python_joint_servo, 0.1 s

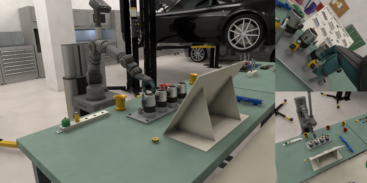R joints 24 23 20 88 1 21 -12, 632 -47 96, 22 0 -98, 97 4 22, 35, tips 13 15 104, 18 63 105, 3 63 105. Torso joints 430. Base. Camera 1360 -859 419, -68 68 -28, 71 70 -4
arm.servo_j([0.419, 0.402, 0.347, 1.539, 0.018, 0.363, -0.212])
arm.gripper.move(0.035)
arm.move_thumb(0.013, 0.015, 0.104)
arm.move_index(0.018, 0.063, 0.105)
arm.move_middle(0.003, 0.063, 0.105)
torso.move(0.430)
base.move(0.000, 0.000, 0.000)

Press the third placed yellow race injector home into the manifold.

arm.servo_j([0.461, 0.369, 0.373, 1.576, 0.046, 0.362, -0.247])
arm.gripper.move(0.036)
arm.move_thumb(0.013, 0.016, 0.104)
arm.move_middle(0.003, 0.064, 0.105)
